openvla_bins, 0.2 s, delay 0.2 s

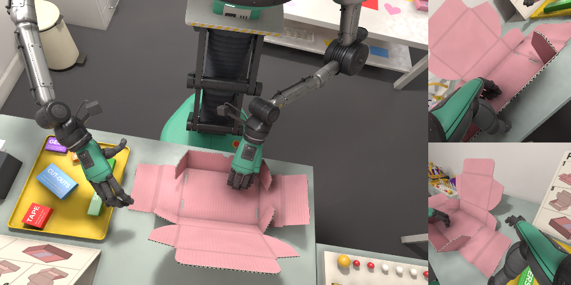R -221 75 689, 50 23 84, 21 90 -37, 96, tips 15 -36 106, 21 130 107, 4 130 108, -13 130 104, -31 125 83. L 64 88 795, -10 45 89, 28 -84 46, 62, tips 15 -8 124, 21 -85 126, 4 -86 125, -13 -86 122, -28 -88 109. Base. Camera 1524, 10 -42 -90

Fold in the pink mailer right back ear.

132 132 124 137 154 137 255 128 128 128 128 128 128 128 128 128 128 128 128 128 128 128 128 128 128 128 128 128 171 128 128 128 128 128 128 128 128 128 128 128 128 128 128 128 128 128 128
